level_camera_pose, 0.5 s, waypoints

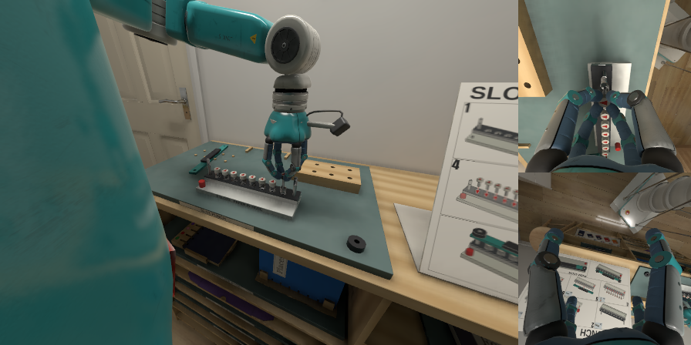R 348 -50 -52, 0 100 0, -57 0 82, 126, tips 0 -73 123, 72 0 123, 0 72 123, -72 0 123. L 52 171 319, 0 100 1, 33 1 -94, 11, tips 0 12 123, 13 0 122, 0 -12 123, -12 0 122. Base. Head 55 28. Camera 268, 0 47 88, 100 0 0
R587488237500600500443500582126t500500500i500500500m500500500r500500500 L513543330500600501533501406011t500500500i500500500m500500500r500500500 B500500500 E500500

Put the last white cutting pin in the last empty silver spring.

L513548330500600501532501405000t500493496i493499497m500510496r506499497 E499500
